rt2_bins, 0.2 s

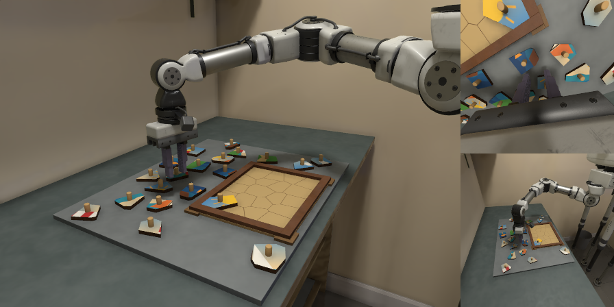R 778 87 79, -1 0 -100, 25 97 0, 28. Base. Camera 294 650 390, 48 -81 -35, -86 -50 -1

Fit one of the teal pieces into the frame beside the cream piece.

0 151 127 126 128 128 101 190 128 128 128
